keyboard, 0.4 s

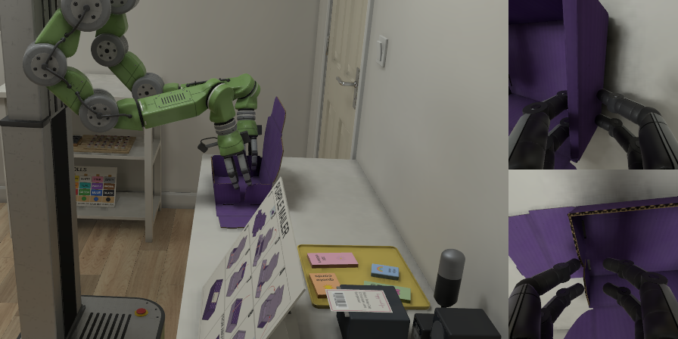R -3 614 1582, 31 95 3, -5 -1 100, 27, tips 18 -23 146, 18 20 146, -18 20 146, -18 -21 146. L 12 655 1799, 7 92 -38, -11 38 92, 10, tips 18 11 145, 18 -14 144, -18 -14 145, -18 10 144. Base. Camera 689, 2 34 94, 100 -5 0

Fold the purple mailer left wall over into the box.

R> a2 r32 s8 i3 q2 j12 x4 thumb 0 3 0 index 0 -5 0 middle 0 -4 0 ring 0 4 0 L> x10
